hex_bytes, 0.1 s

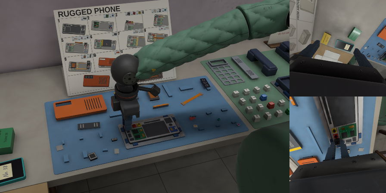R -27 716 728, 1 100 0, 31 0 -95, 16. L -490 509 589, 0 100 0, 88 0 47, 110. Camera 1506, 3 64 77, 100 -4 0

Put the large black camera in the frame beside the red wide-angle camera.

80E7F9800800800800E138007FF800800800800000
